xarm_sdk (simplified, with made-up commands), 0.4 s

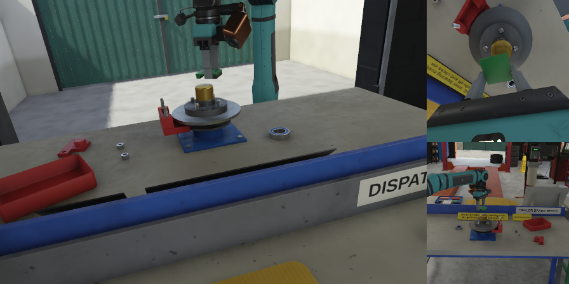R 423 -426 197, 0 -1 -100, -71 70 0, 53. Camera 1168 -785 371, -82 38 -42, 45 89 -8
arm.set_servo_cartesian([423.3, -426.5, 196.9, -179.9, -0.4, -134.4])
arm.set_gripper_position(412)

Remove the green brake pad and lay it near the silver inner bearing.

arm.set_servo_cartesian([475.2, -331.5, 159.8, -180.2, 0.1, -166.0])
arm.set_gripper_position(335)
